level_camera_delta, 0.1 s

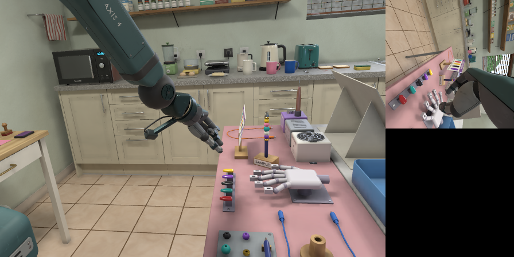R 47 274 664, 60 80 -6, 15 -4 99, 14, tips 15 27 124, 16 67 126, 6 43 74. Base. Camera 452, -2 32 95, 100 7 0

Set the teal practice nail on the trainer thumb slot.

R512549514501500501501t500500500i500500500m500500500
